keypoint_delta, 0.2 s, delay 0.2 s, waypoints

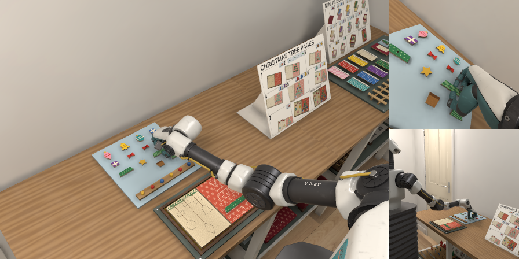R -29 1004 872, 0 100 0, -67 0 74, 4, tips 18 32 107, 18 59 108, 7 44 68, -10 40 60, -21 40 55. Base. Camera 1008, 6 71 70, 100 -9 0

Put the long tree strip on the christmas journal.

R501478501495501502502501496t500503498i501494497m500500496r500501497l500500498 B500500501
